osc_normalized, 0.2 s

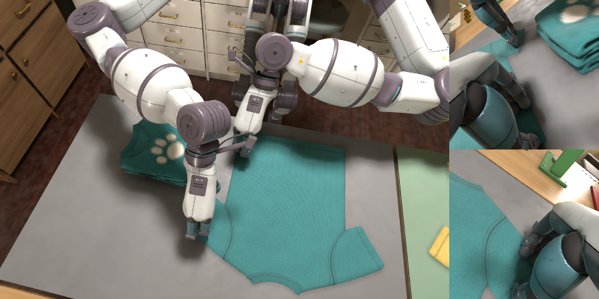R 870 -98 21, 0 -1 -100, 100 -2 0, 42, tips 21 27 153, 30 89 154, 6 89 154. L 637 -39 22, -1 -1 -100, -99 10 1, 42, tips 21 -26 153, 30 -89 155, 6 -89 154. Base. Camera 1061 -13 694, -49 -10 -87, -19 98 0

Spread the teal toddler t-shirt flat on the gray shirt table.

[0.003, 0.001, -0.004, 0.000, -0.031, 0.000, 0.29, 0.000, 0.000, 0.000, 0.006, 0.000, 0.008, 0.000, 0.000, 0.000, -0.006, 0.000, -0.012, -0.001, -0.029, 0.000, 0.30, 0.000, 0.000, 0.000, 0.000, 0.000, 0.000, 0.000, 0.000, 0.000, 0.000, 0.000, 0.000]
